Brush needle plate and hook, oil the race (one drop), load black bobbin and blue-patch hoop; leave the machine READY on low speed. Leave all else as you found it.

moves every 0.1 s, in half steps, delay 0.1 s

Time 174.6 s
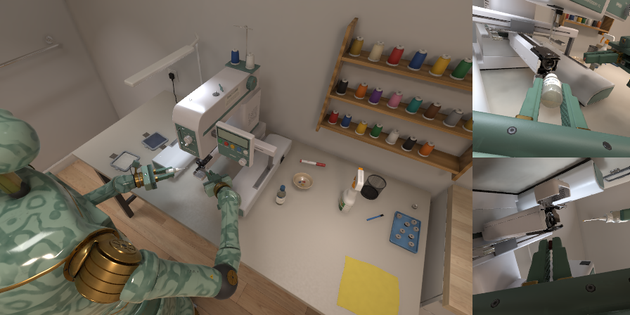C547 R467710420454529584412500452006e488686302 L426714425592509538538499408024e314708367

L515516504509502478500
L512526510510500474500
L504528514508498476500
L505516507509500480500
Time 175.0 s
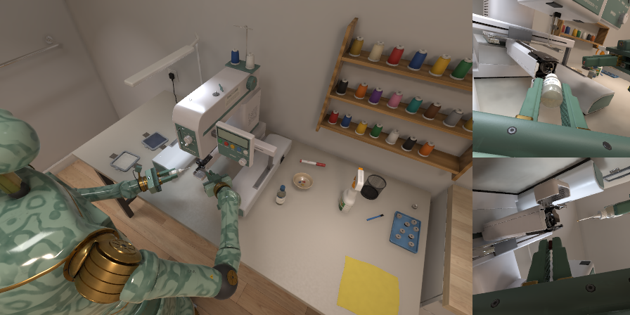C547 R467711420454529584412500452006e488686302 L429719428591489539539499408024e313701390

L504506499506502489500
hold
hold
hold
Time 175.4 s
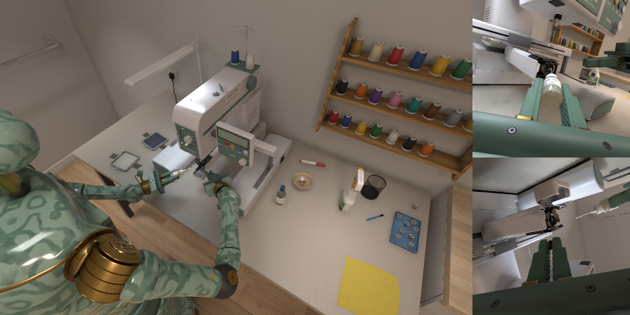C547 R467710420454529584412500452006e488686302 L430720428591484538538500408024e315701392

L500494500497500509500
L500488502494498515500
L500482500491498522500
L502476498490500524500
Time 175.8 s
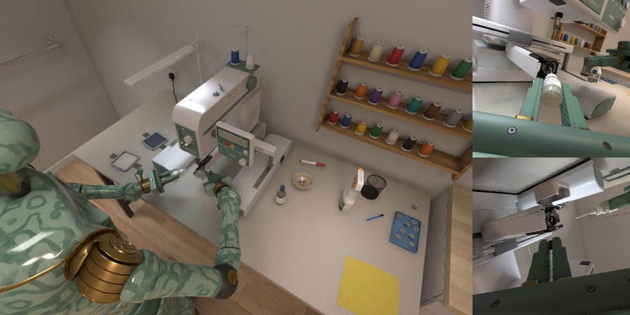C547 R467710420454529584412500452006e488686302 L430719428592492539539500408024e312702387

L501474496493502521500
L496482499495500519500
L488498504496498513500
L491504505497498507500
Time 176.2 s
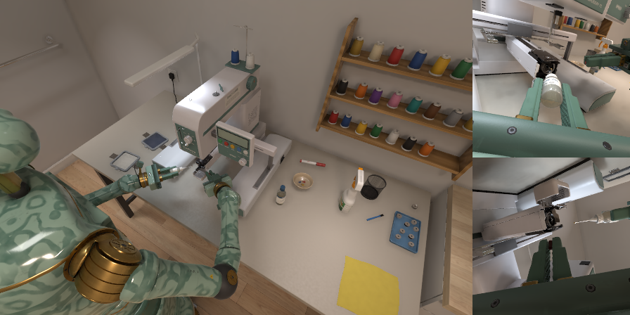C547 R467710419454529584412500452006e488686302 L430714427592509538538500408024e321709363

hold
hold
R500498498 L502500498
hold
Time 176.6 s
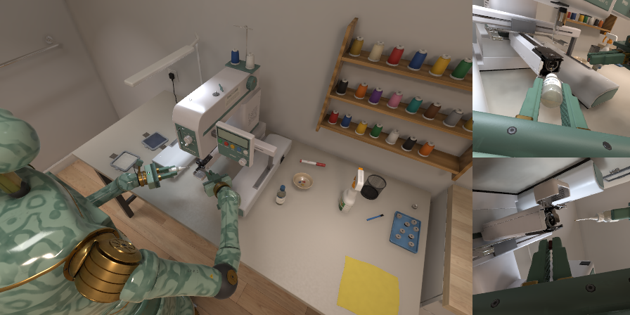C547 R467710420454529584412500452006e488686302 L429715428592510538539500408024e321709363

hold
hold
L502500498503500495500
L507500495506502485500
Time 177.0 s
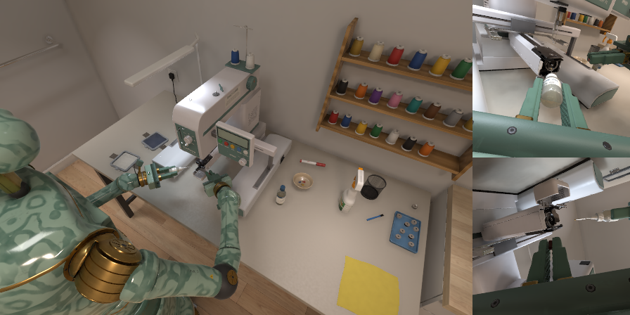C547 R467710420454529584412500452006e488686302 L429715428592510538539500408024e320709364

L521500489505504481500e447466640
L513510492503502483500e460442672
L489524506504498489500e476436643
L479524511504498489500e496460576
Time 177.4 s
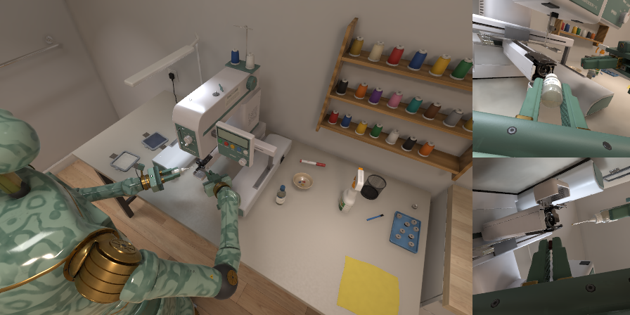C547 R467710420454529584412500452006e488686302 L432717427592497538538500408024e312699395

L490514504506500487500
L502510498508500485500
L504508497506500487500
hold
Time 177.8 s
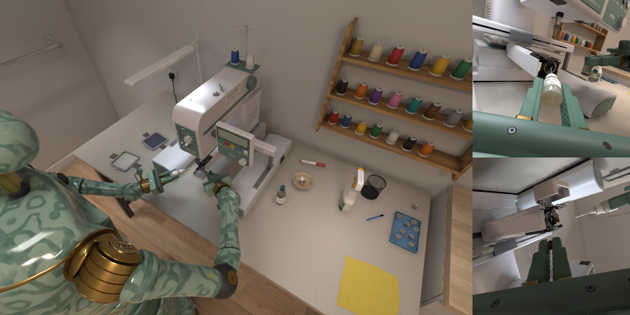C547 R467710420454529584412500452006e488686302 L430720428591485538539500408024e315698398

L500498498502500498500
L500498498
hold
L504502501
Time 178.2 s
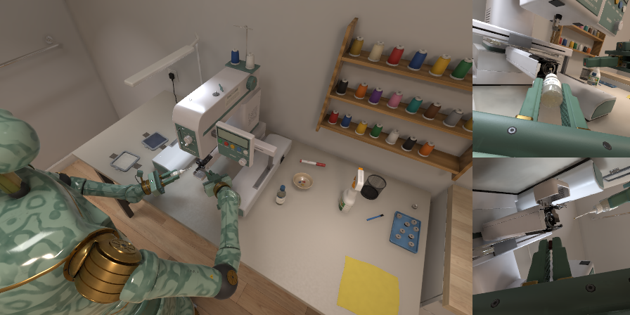C547 R467710420454529584412500452006e488686302 L430720428591483538539500408024e316698398

L511506508
L521512515
L523516519498502500500
L523514517
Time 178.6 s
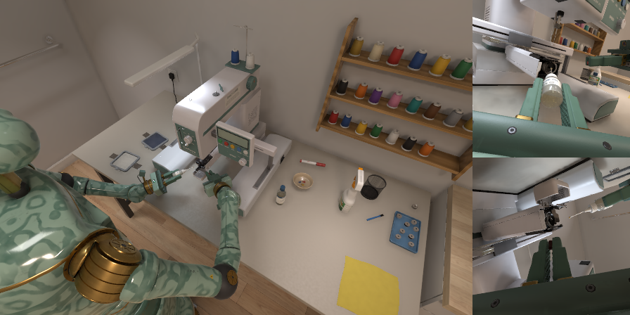C547 R467710420454529584412500452006e488686302 L433722431591483538539500408024e321698400

L518514511
L515510506
L507506503
hold
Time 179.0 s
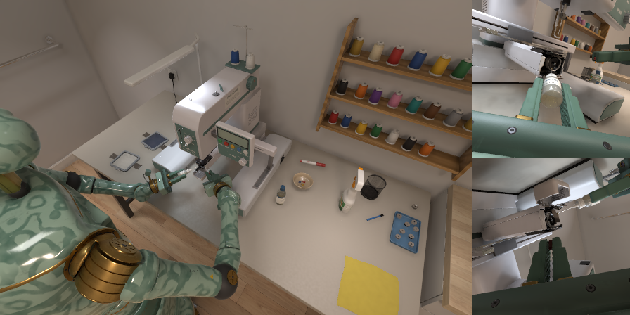C547 R467710420454529584412500452006e488686302 L437725433591484538538500408024e325698400

hold
L505498505
L509498509
L511500506
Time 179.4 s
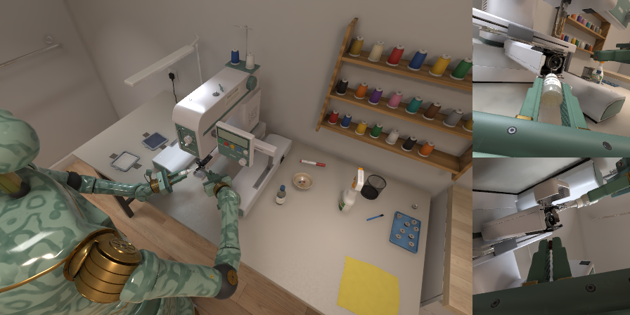C547 R467710420454529584412500452006e488686302 L438725434591484538538500408024e327698401

L507500505
hold
hold
L493498495500498500500
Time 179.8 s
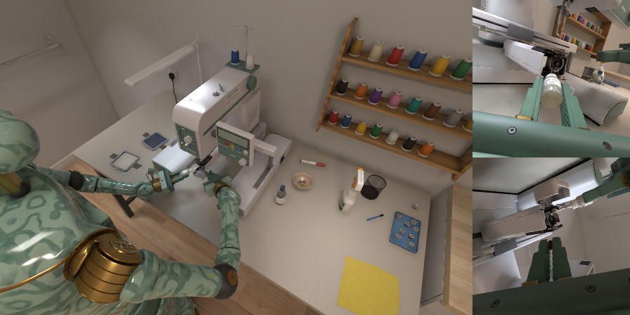C547 R467710420454529584412500452006e488686302 L439725435591484538538500408024e328698401

L484496488
L477492485
L480486489
L489490494
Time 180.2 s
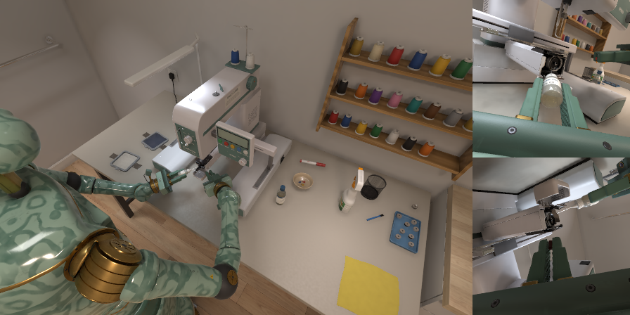C547 R467710420454529584412500452006e488686302 L435724433591484538539500408024e323698400

hold
hold
hold
R491484491489498506506 L489494483503492495506
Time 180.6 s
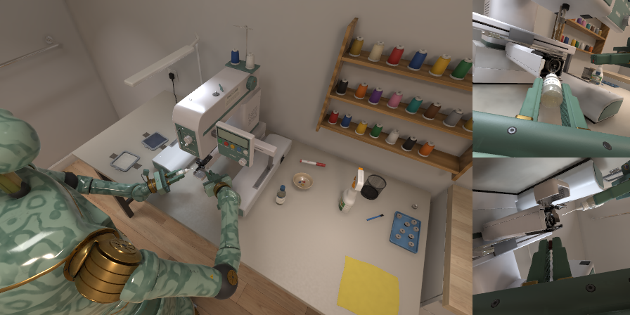C547 R467710420454529584412500452006e488686302 L434723432591484538539500408024e322698400

R481464481474496512500 L477484469504482489500
R472442466455492521500 L465466457508480485500
R462428453442490529500 L458448450511482478500
R459420448434490530500e554400522 L456430450512494474500
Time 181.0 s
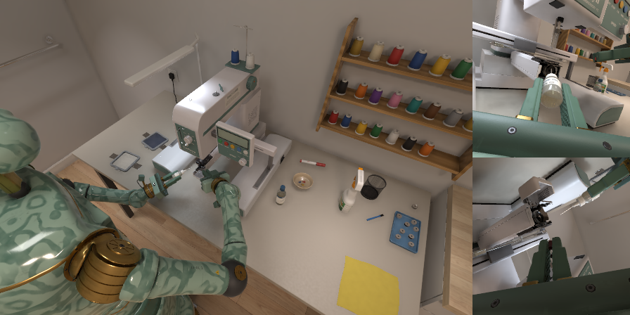C547 R461699413445546570416471454005e500671303 L428716423583472548550500414024e317702389

R459416444428492529500 L460418450514506472500
R459414444425494524500 L471418446513522470500
R457414444426496520500 L485424442513538468500
R454422449426500516500 L499436443511548468500
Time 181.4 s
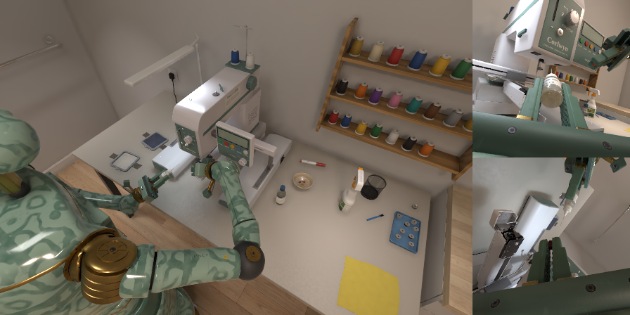C547 R454683402435562543425439474005e507651310 L422701413580453537541498409024e311700392

R451436459431500511500 L510452450508552472500
R452458477446500506500 L515462453507552477500
R458482492464500504500 L516468457505550479500
R475494498482500501500 L511474466503538483500
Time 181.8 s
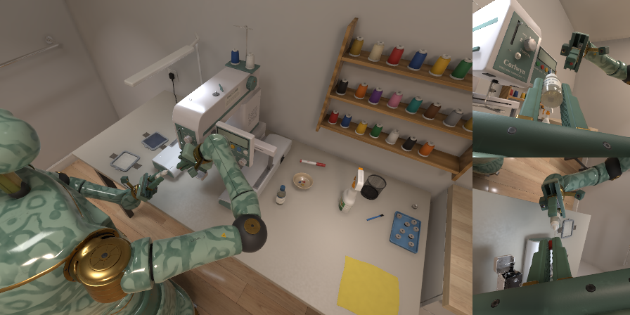C547 R444671395430571513429429506005e505640321 L424691402576435504504498400024e318696402

R491498497494500501500 L508480476504526489500
R494502499 L506486487503514493500
R492506501 L505492495
hold
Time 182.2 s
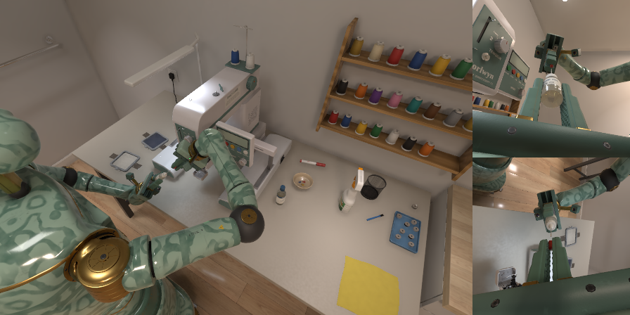C547 R441672395430571510430429510005e505640323 L426687398571430490487500401024e322695404

hold
R500500498
hold
hold
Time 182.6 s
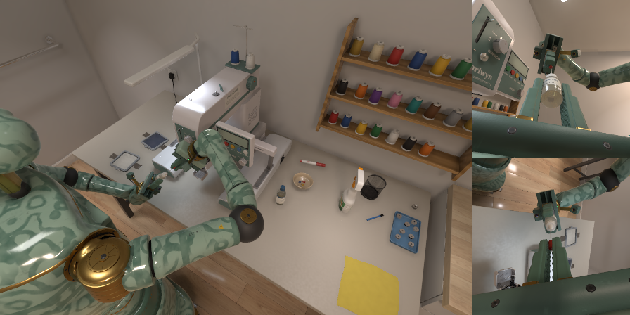C547 R441672395430571510430429510005e505640323 L426687398571430491487500401024e322695404

hold
R492504499500500500490
R486510500
R490508500
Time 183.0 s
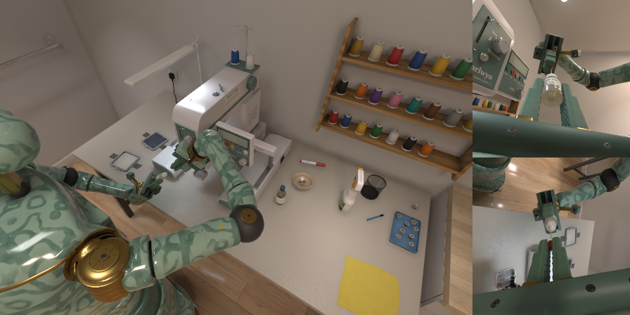C547 R440673396430571510430429510005e504640324 L426687398571430491487500401024e322695404

hold
hold
hold
hold
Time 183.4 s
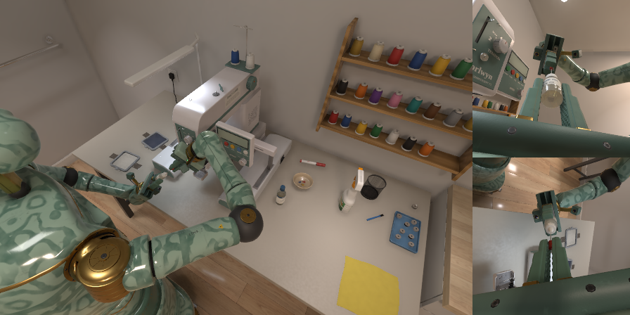C547 R439674395430571510430429510005e504641324 L426687398571430491487500401024e322695404

R498500498
R496502499
R490506500
R486510502
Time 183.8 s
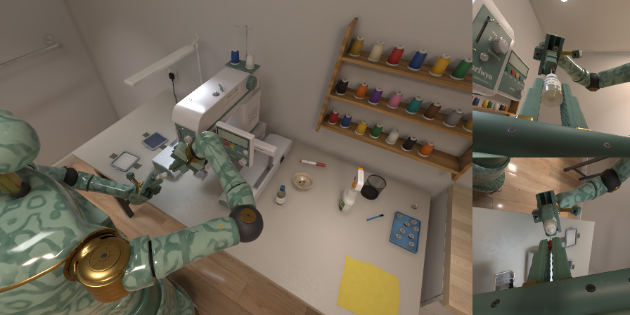C547 R438674395430571510430429510005e504641324 L426687398571430491487500401024e322695404

R488510500 L502498500
hold
hold
hold
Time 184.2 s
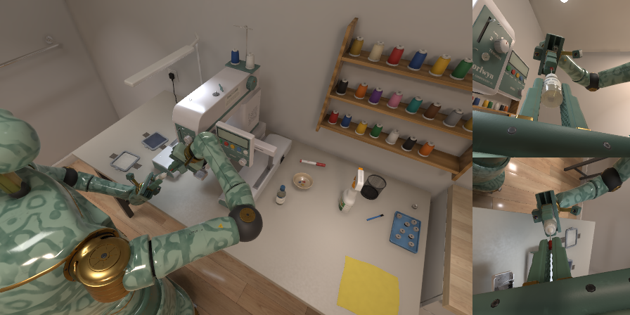C547 R438675396430571510430429510005e504641324 L425688398571430491487500401024e322695404

R500498498
R506492497
R506494499
R502498500
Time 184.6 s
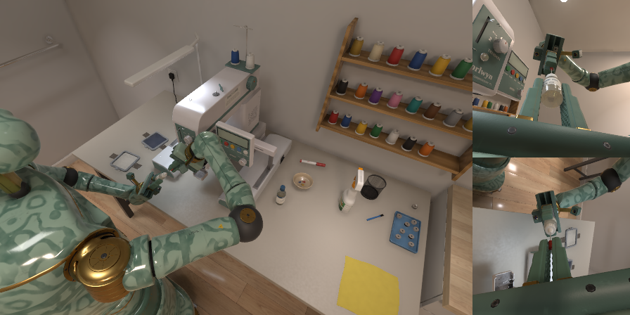C547 R439674395430571510430429510005e504641324 L426687398571430491487500401024e322695404

R496502501
R492506499
R498502498
R502496498
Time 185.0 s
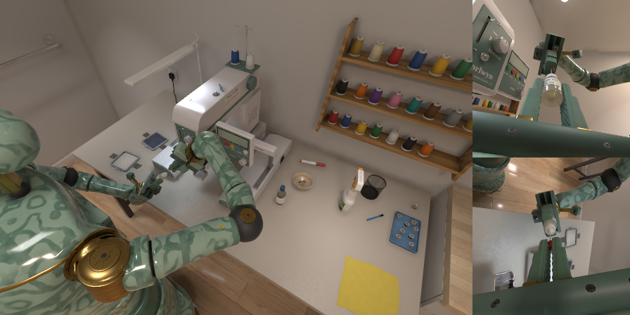C547 R438674395430571510430429510005e504641324 L426687398571430491487500401024e322695404

hold
hold
R496502501
R494506501
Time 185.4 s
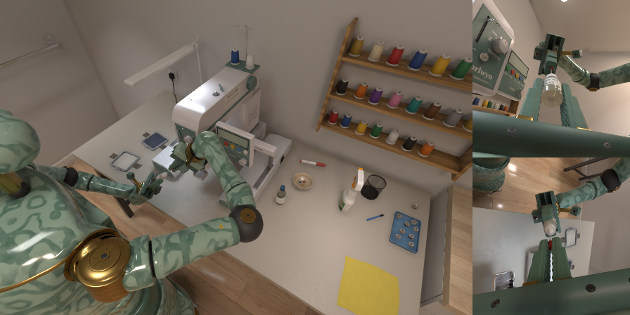C547 R439674395430571510430429510005e504641324 L426687398571430491487500401024e322695404

R498502500
R502498498
R502496498
hold
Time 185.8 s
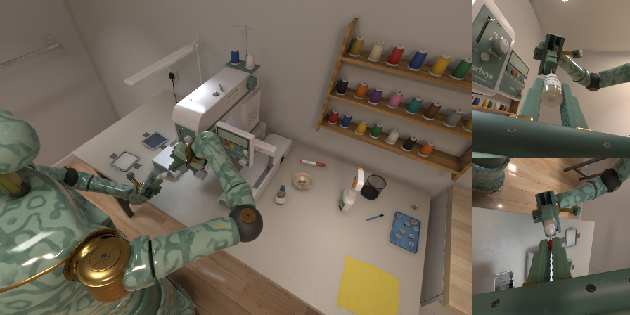C547 R439674395430571510430429510005e504641324 L426687398571430491487500401024e322695404

R496502501
R494506501
R498502500
R502498498
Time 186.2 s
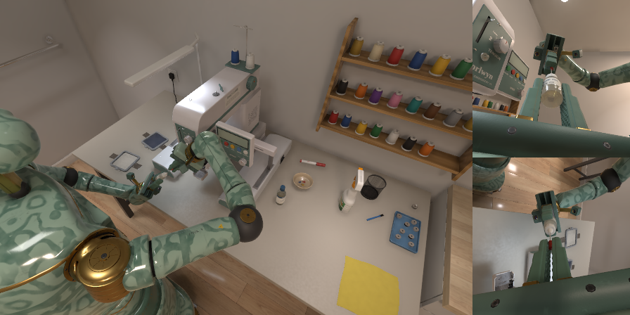C547 R438674396430571510430429510005e504641324 L426687398571430491487500401024e322695404

hold
hold
R496502501
R494504501
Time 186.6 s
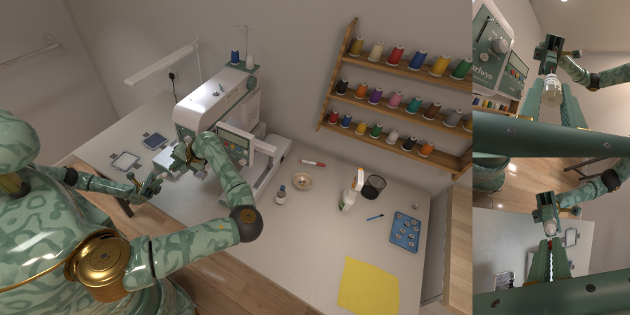C547 R439674395430571510430429510005e504641324 L426687398571430491487500401024e322695404

R496502501
R500498498
R502496498
hold
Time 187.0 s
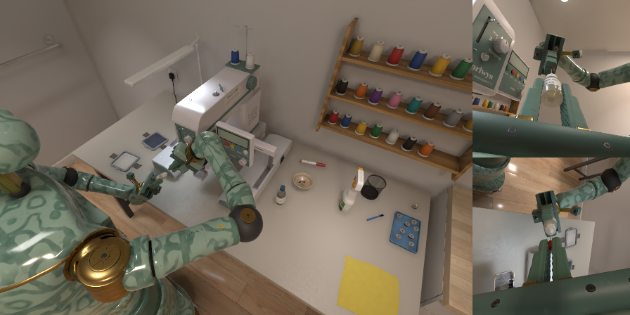C547 R439674395430571510430429510005e504641324 L426687398571430491487500401024e322695404

R496502501
R494506501
R496502501
R502498498
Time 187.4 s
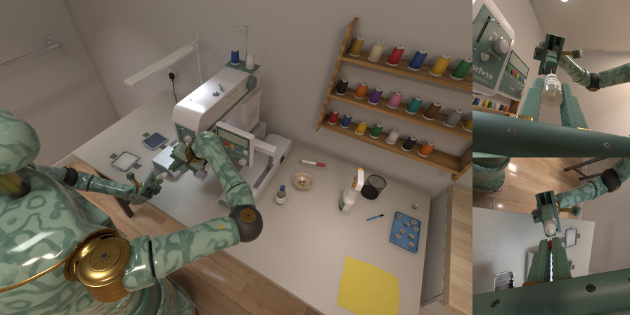C547 R438674396430571510430429510005e504641324 L426687398571430491487500401024e322695404

hold
hold
R496502501
R492504501
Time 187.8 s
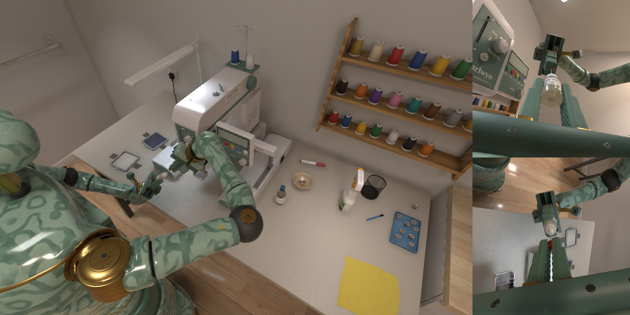C547 R439674395430571510430429510005e504641324 L426687398571430491487500401024e322695404

R496502501
R500498498
R502496498
hold
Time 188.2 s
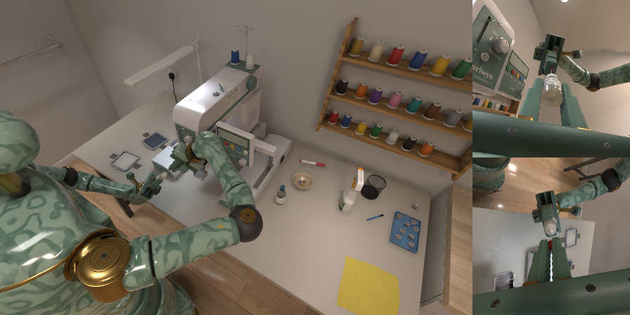C547 R439674395430571510430429510005e504641324 L426687398571430491487500401024e322695404

R496502501
R494506501
R496502501
R500498498
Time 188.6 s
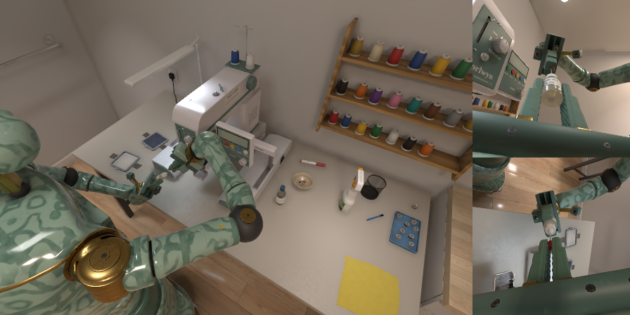C547 R438674396430571510430429510005e504641324 L426687398571430491487500401024e322695404

R502498498
hold
R496502501
R494504501
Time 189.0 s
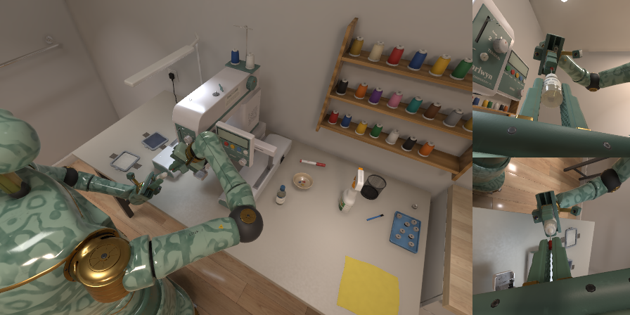C547 R439674395430571510430429510005e504641324 L426687398571430491487500401024e322695404

R496502501
R500498498
hold
hold
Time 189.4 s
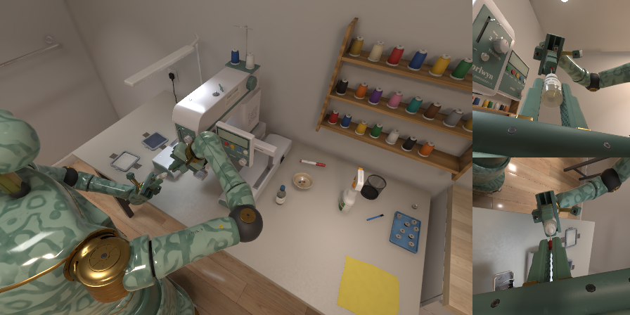C547 R439674395430571510430429510005e504641324 L426687398571430491487500401024e322695404

R494506501
R488510502
hold
R492506499
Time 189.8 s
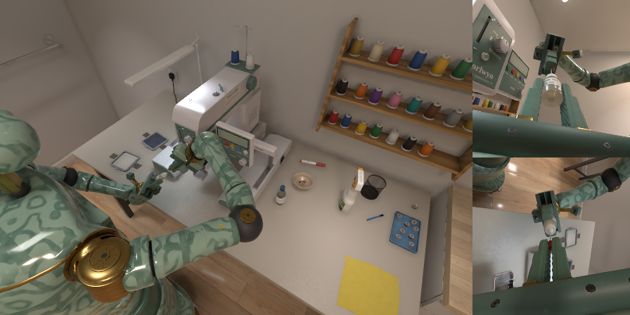C547 R438675396430571510430429510005e504641324 L426688398571430491487500401024e322695404

hold
hold
R500498498
R506492497
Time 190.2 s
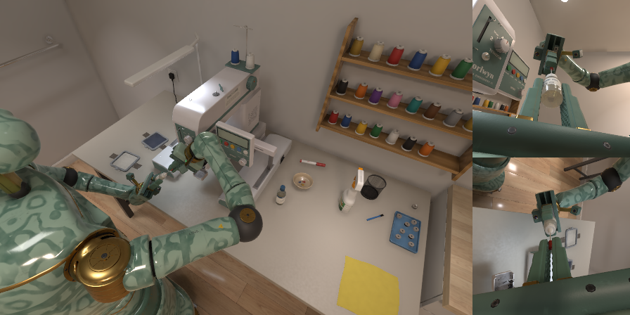C547 R438675396430571510430429510005e504641324 L426687398571430491487500401024e322695404

R506494497
hold
R496502501
R492504501
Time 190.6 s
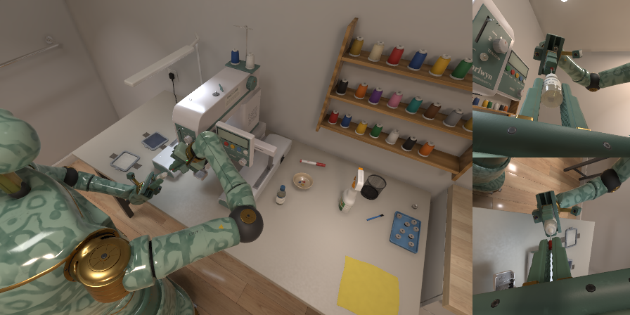C547 R439674395430571510430429510005e504641324 L426687398571430491487500401024e322695404

R498500498
R502496498
hold
hold
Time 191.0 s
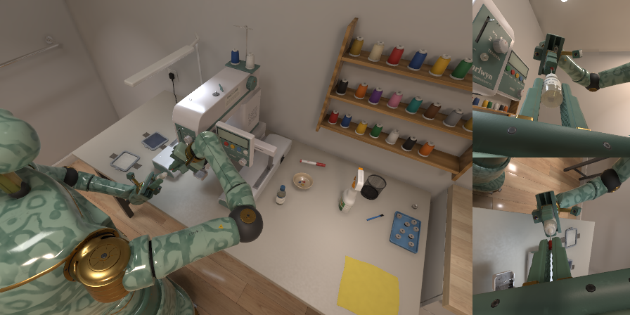C547 R439674395430571510430429510005e504641324 L426687398571430491487500401024e322695404

R498502500
R494504501
R498502498
R502498498
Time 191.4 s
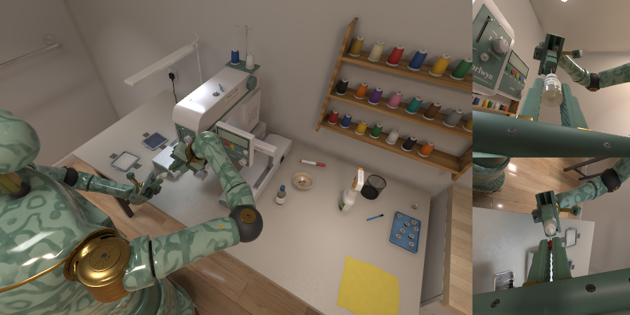C547 R438674396430571510430429510005e504641324 L426687398571430491487500401024e322695404

R504496499
R502498500
R496502499
R492504499
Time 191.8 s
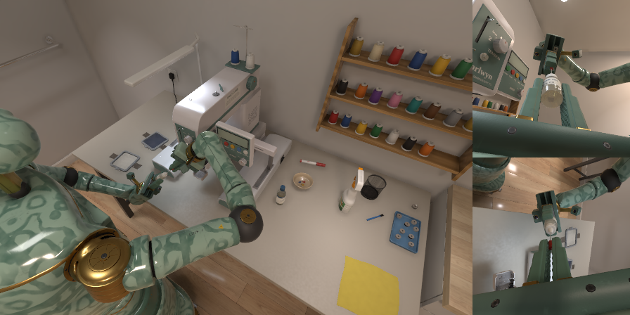C547 R439674395430571510430429510005e504641324 L426687398571430491487500401024e322695404

R496500501
R502496500
hold
hold
